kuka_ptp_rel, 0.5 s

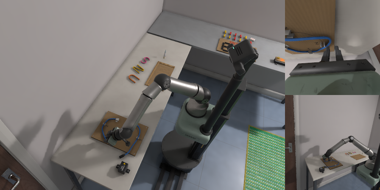R joints -34 54 33 83 -82 51 -76, 524 501 51, 61 4 -79, -6 100 1, 17. Torso joints 474. Base. Camera 138 1029 1276, 20 -61 -76, -92 -39 7

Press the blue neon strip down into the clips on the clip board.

PTP_REL {A1 -1.24, A2 0.40, A3 -1.41, A4 0.52, A5 -2.08, A6 -0.01, A7 3.55}
